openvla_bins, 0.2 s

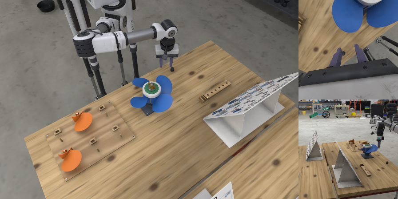R 89 -186 1097, 2 57 82, -100 5 -1, 40. Base. Camera 952, -1 -57 -82

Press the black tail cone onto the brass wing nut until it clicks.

143 114 159 127 127 127 92 128 128 128
